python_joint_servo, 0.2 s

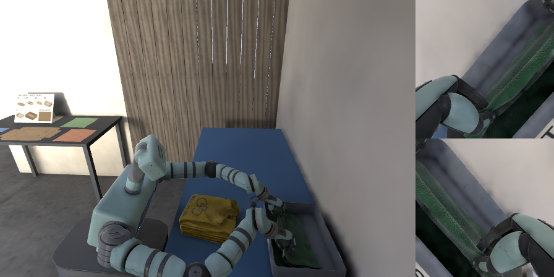R joints 101 44 -61 77 72 -83 78, 751 -93 64, 17 0 -98, 98 6 17, 1, tips 10 29 105, 17 43 103, 3 43 102. L joints 97 41 -54 77 69 -86 75, 751 88 61, 18 0 -98, -98 8 -18, 3, tips 13 -38 102, 14 -53 104, 4 -54 104. Torso joints 86. Base. Camera 523 -778 848, -9 90 -42, 100 9 -2
right.servo_j([1.762, 0.771, -1.061, 1.350, 1.252, -1.449, 1.365])
right.gripper.move(0.001)
right.move_thumb(0.010, 0.029, 0.105)
right.move_index(0.017, 0.043, 0.103)
right.move_middle(0.003, 0.043, 0.102)
left.servo_j([1.693, 0.724, -0.937, 1.342, 1.199, -1.498, 1.311])
left.gripper.move(0.003)
left.move_thumb(0.013, -0.038, 0.102)
left.move_index(0.014, -0.053, 0.104)
left.move_middle(0.004, -0.054, 0.104)
torso.move(0.086)
base.move(0.000, 0.000, 0.000)

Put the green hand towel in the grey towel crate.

right.gripper.move(0.000)
right.move_thumb(0.010, 0.031, 0.103)
right.move_index(0.017, 0.044, 0.103)
right.move_middle(0.004, 0.045, 0.102)
left.gripper.move(0.000)
left.move_thumb(0.018, -0.065, 0.086)
left.move_index(0.016, -0.033, 0.095)
left.move_middle(0.004, -0.044, 0.100)
